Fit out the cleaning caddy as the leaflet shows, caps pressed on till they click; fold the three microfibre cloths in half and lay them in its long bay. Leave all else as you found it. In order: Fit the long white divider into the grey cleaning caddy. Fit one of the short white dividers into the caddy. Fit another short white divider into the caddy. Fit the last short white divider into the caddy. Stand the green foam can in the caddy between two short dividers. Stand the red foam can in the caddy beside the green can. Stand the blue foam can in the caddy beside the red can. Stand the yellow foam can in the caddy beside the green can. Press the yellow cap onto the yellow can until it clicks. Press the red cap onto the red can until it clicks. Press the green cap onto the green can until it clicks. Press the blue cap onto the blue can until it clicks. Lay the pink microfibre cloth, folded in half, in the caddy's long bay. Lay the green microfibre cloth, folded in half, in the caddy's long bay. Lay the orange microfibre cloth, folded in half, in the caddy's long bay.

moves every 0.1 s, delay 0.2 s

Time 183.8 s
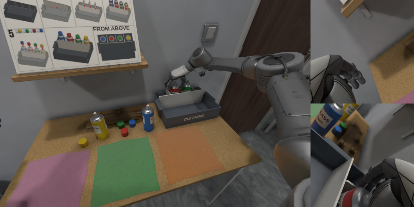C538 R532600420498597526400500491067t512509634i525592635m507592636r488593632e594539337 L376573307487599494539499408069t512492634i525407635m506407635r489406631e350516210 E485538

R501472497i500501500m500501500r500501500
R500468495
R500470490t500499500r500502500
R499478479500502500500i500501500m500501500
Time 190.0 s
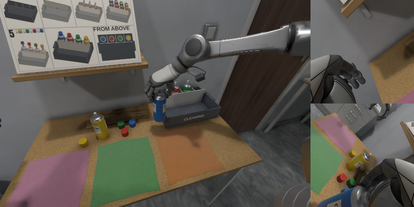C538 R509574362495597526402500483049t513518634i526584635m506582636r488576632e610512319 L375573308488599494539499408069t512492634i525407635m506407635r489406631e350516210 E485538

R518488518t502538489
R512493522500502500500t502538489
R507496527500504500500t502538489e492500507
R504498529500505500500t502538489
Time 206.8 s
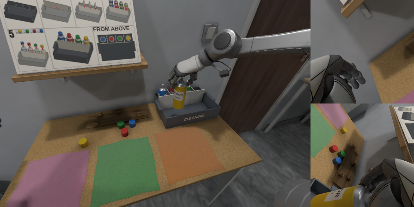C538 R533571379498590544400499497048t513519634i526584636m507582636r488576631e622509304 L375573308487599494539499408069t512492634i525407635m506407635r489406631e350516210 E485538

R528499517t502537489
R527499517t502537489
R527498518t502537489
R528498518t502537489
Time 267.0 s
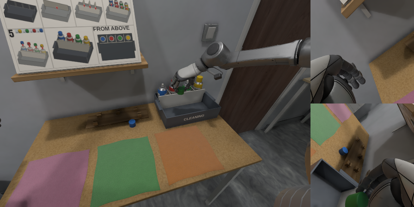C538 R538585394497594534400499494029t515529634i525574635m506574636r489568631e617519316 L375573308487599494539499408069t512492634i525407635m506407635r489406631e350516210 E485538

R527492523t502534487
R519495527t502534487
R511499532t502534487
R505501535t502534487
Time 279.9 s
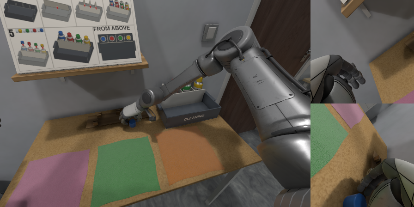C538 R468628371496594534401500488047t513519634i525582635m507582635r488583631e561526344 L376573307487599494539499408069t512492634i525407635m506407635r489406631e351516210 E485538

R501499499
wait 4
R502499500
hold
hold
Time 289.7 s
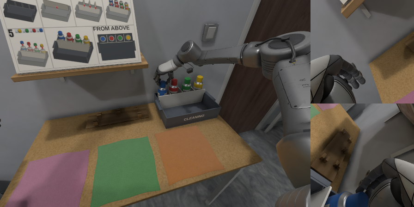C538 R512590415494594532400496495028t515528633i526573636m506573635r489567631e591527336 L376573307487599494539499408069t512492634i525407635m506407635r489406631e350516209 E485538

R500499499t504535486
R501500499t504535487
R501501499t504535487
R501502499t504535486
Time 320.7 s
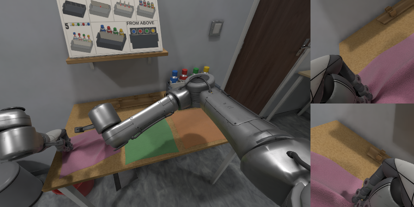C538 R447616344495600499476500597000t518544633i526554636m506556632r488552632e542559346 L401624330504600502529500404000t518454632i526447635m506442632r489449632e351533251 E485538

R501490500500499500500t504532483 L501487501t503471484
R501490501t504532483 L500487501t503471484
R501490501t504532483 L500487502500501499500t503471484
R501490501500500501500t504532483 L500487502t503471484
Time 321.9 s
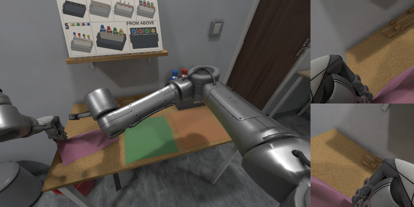C538 R447605346494600499475500597000t518544633i526554636m506556632r488552632e543553346 L401609333506600502527500404000t518454632i526447635m506442632r489449632e351526246 E485538

R501491500t504532483 L500487501t503471484
R501490501t504532483 L500486502500500499500t503471485
R501490501t504532483 L501486502t503471485
R501490501t504532483 L500487501t503471485m500503499
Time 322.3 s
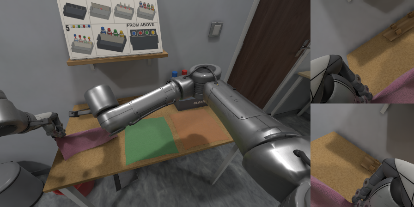C538 R447602346493600498474500597000t518544633i526554636m506556632r488552632e543550346 L400604333506600501527500404000t518454632i526447635m506442632r489449632e351524245 E485538

R501491500t504532483 L500489501t503471484
R501494500t504532483 L501492501t503471484
R501496500t504532483 L501494501t503471484
R501497500t504532483 L501496500t503471484
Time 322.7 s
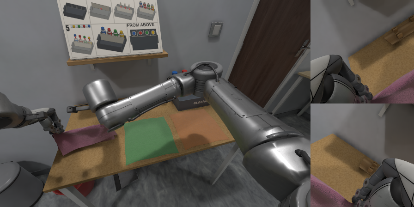C538 R447599347493600498474500597000t518544633i526554636m506556632r488552632e544548346 L400600334507600501527500404000t518454632i526447636m507442632r489449632e351523244 E485538

Rt504532483 Lt503471484m499504498
Rt504532483 Lt503471484
Rt504532483 Lt503471484
Rt504532483 Lt503471484
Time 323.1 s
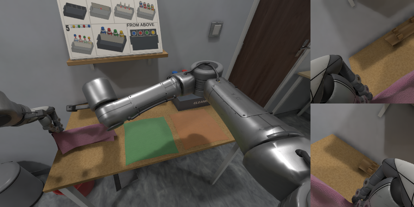C538 R447598347493600498474500597000t518544633i526554636m506556632r488552632e544548346 L400599334507600501527500404000t518454632i526447636m506442632r489449632e351523244 E485538

Rt504532483 Lt503471484
Rt504532483 Lt503471484
Rt504532483 Lt503471484
Rt504532483 Lt503471484
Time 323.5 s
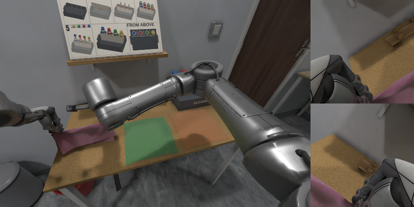C538 R447598347493600498474500597000t518544633i526554636m506556632r488552632e544548346 L400599334507600501527500404000t518454632i526447636m506443632r489449632e351523244 E485538

Rt504532483 Lt503471484
Rt504532483 Lt503471484
Rt504532483 Lt503471484
Rt504532483 Lt503471484e500505500
R501497501t504532483 L501497501t503471484
R501494503t504532483 L501494503t503471484
R500491506t504532483 L500491506t503471484
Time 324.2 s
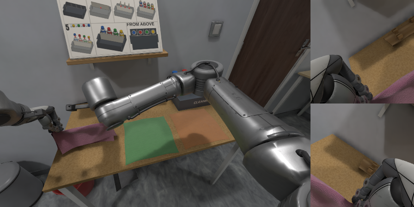C538 R447597347493600498474500597000t518544633i526554636m506556632r488552632e544547346 L400597335507600501527500404000t518454632i526447636m506443632r489449632e351522243 E485538

R500490509t504532483 L500490509t503471484
R500487511t504532483 L500488512t503471484
R500486513t504532483 L499486513t503471484
R500486512t504532483 L499485512t503471484
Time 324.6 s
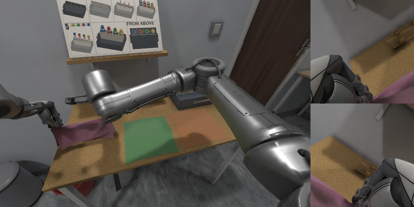C538 R446592351494600498474500597000t518544633i526554636m506556632r488552632e544545346 L399594339507600501527499404000t518454632i526447636m506443632r489449632e352521246 E485538

R500488510t504532483 L500487510t503471484
R500490507t504532483 L501491507t503471484
R501493505t504532483 L500493505t503471484
R501496503t504532483 Lt503471484
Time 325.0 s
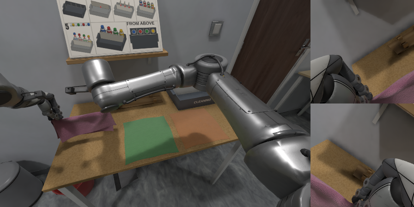C538 R446588356494600498474500597000t518544633i526554636m506556632r488552632e545542346 L399589343507600501526499404000t518454632i526447635m506443632r489449632e353520248 E485538

Rt504532483 L501498500t503471484
Rt504532483 Lt503471484
Rt504532483 Lt503471484
Rt504532483 Lt503471484
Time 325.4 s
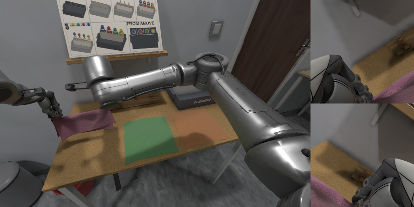C538 R446587357493600498474500597000t518544633i526554636m506556632r488552632e545541346 L399588344507600501527500404000t518454632i526447635m506443632r489449632e353520248 E485538

Rt504532483 Lt503471484
Rt504532483 Lt503471484
Rt504532483 Lt503471484
Rt504532483 Lt503471484 B500497500
Rt504532483 Lt503471484 B500489500
Rt504532483 Lt503471484 B500478500
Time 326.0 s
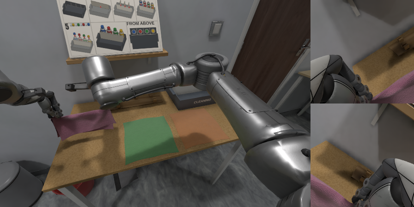C538 R446587357494600498474500597000t518544633i526554636m506556632r488552632e545542346 L399588344507600501527500404000t518454632i526447635m506443632r489449632e353520248 E485538

Rt504532483 Lt503471484 B500467500
Rt504532483 Lt503471484 B501457500
Rt504532483 L503498500t503471484 B501448500
Rt504532483 Lt503471484 B501442500
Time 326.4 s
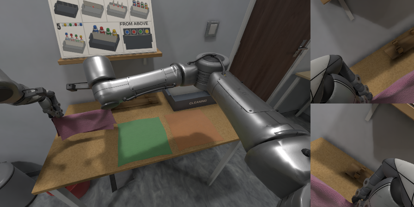C538 R446587357494600498474500597000t518544633i526554636m506556632r488552632e546542346 L400588344507600502527500404000t518454632i526447636m506443632r489449632e354520249 E485538

Rt504532483 Lt503471484 B500438500
Rt504532483 Lt503471484 B500435500
Rt504532483 Lt503471484 B501435499
Rt504532483 Lt503471484 B501438499
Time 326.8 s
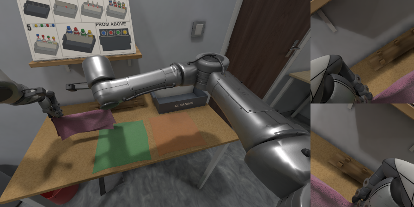C538 R446587357493600498474500597000t518544633i526554636m506556632r488552632e545542346 L399588344507600501527500404000t518454632i526447636m506443632r489449632e353520249 E485538

Rt504532483 Lt503471484 B500442500
Rt504532483 Lt503471484 B500448500
Rt504532483 Lt503471484 B501457500
Rt504532483 Lt503471484 B501467500
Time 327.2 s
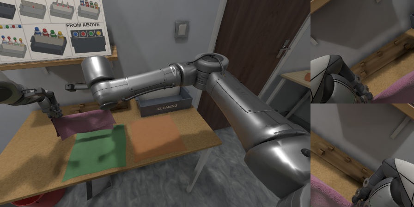C538 R445587356493600498474500597000t518544633i526554636m506556632r488552632e544542346 L398588344507600501527500404000t518454632i526447636m506443632r489449632e352520248 E485538

Rt504532483 Lt503471484 B500477500
Rt504532483 Lt503471484 B500489500
Rt504532483 Lt503471484
Rt504532483 Lt503471484
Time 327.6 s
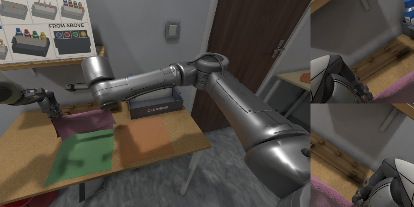C538 R445587356493600498474500597000t518544633i526554636m506556632r488552632e543542346 L398587344506600501527500404000t518454632i526447636m506443632r489449632e352520248 E485538

Rt504532483 Lt503471484
Rt504532483 Lt503471484
Rt504532483 Lt503471484
Rt504532483 Lt503471484
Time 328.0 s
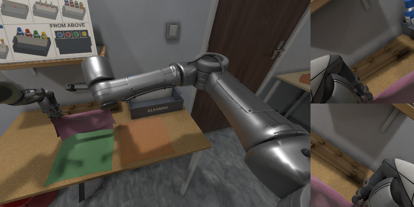C538 R446587357494600498474500597000t518544633i526554636m506556632r488552632e545542346 L399588344507600501527500404000t518454632i526447636m506443632r489449632e353520248 E485538

Rt504532483 Lt503471484
Rt504532483 Lt503471484
Rt504532483 Lt503471484
Rt504532483 Lt503471484
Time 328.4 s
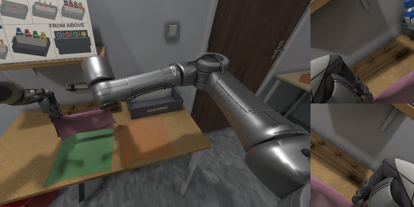C538 R446587357493600498474500597000t518544633i526554636m506556632r488552632e545542346 L399588344507600501527500404000t518454632i526447636m506443632r489449632e353520248 E485538

Rt504532483 Lt503471484
Rt504532483 Lt503471484
Rt504532483 Lt503471484
Rt504532483 Lt503471484
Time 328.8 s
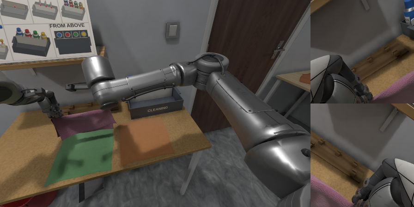C538 R446587357493600498474500597000t518544633i526554636m506556632r488552632e545542346 L399588344507600501527500404000t518454632i526447636m506443632r489449632e353520248 E485538

R502499500t504532483 L502499500t503471484
R506499501t504532483 L506498501t503471484
R511498503t504532483 L511497503t503471484
R516497506t504532483 L517497506t503471484
R520497509t504532483 L520497508t503471484
R523497510501500500500t504532483 L523496510501500501500t503471484
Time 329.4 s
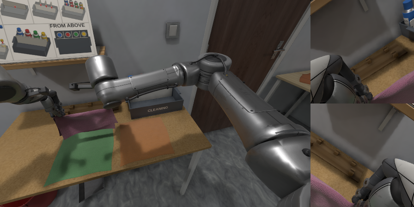C538 R450586359493600498474500597000t518544633i526554636m506556632r488552632e549542346 L404587346507600501527499404000t518454632i526447636m506443632r489449632e354520252 E485538

R525497510t504532483 L525496510t503471484
R526497510t504532483 L526496510501500500500t503471484
R526496510t504532483e525497498 L526496510501500500500t503471484
R525496511t504532483 L526496510t503471484e514496524
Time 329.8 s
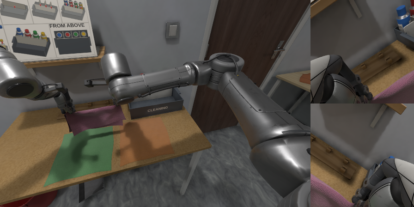C538 R461585363493600499474499597000t518544633i526554636m506556632r488552632e559542346 L414586351507600503527501404000t518454632i526447635m506443632r489449632e358519261 E485538

R525496511501500501500t504532483 L526496510501500501500t503471484
R526496511t504532483 L526496510t503471484
R526497510t504532483 L526496510501500500500t503471484
R525497510t504532483 L525496510t503471484
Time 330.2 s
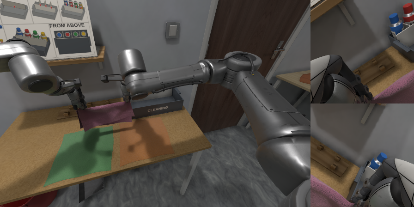C538 R470584368492600500474498597000t518544633i526554636m506556632r488552632e571541345 L424585355506600503527502404000t518454632i526447636m506443632r489449632e364517271 E485538

R524497510501500500500t504532483 L524496510501500500500t503471484
R525497510t504532483 L525496510t503471484
R525496510t504532483 L525496510501500500500t503471484
R525496511t504532483 L525496510t503471484
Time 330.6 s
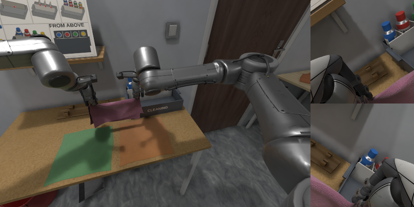C538 R481583373492600501474497596000t518544633i526554636m506556632r488552632e581541342 L434583360506600504527502404000t518454632i526447635m506443632r489449632e371517279 E485538

R524497511501500500500t504532483e521496492 L525496511501500500500t503471484
R524496511t504532483 L525496511501500501500t503471484
R524495511t504532483 L524496511t503471484
R524496512t504532483 L524496511501500500500t503471484
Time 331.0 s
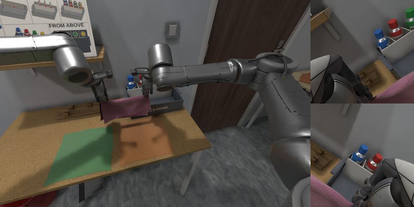C538 R492582378492600502474496596000t518544633i526554636m506556632r488552632e591539338 L445582365505600505527503404000t518454632i526447635m506443632r489449632e379516288 E485538

R524496512501500500500t504532483 L524496511502500500500t503471484
R524496511t504532483 L523496511t503471484
R524496511501501501500t504532483 L523496511t503471484
R523495511t504532483 L524496511501500500500t503471484
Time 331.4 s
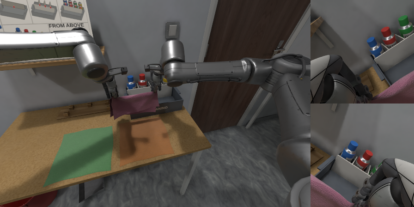C538 R502581383492600503474495596000t518544633i526554636m506556632r488552632e600539333 L455581371505600506527505404000t518454632i526447635m506443632r489449632e388516295 E485538

R523496511501500500500t504532483 L524496512t503471484
R524496512t504532483 L523495512t503471484
R523495512501500500500t504532483 L523495511502500500500t503471484
R523495511t504532483e514496490 L523496511t503471484
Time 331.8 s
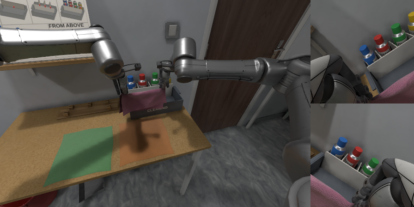C538 R513579389492600504474494596000t518544633i526554636m506556632r488552632e607538329 L466579376505600506527505404000t518454632i526447635m506443632r489449632e397516301 E485538

R522496511501500500500t504532483e512497491 L522496512t503471484
R517496515t504532483e505499496 L518496515501500500500t503471484
R511498518501501500500t504532483e500500500 L511498518502500500500t503471484
R504498522502501501500t504532483e494503505 L504499522t503471484
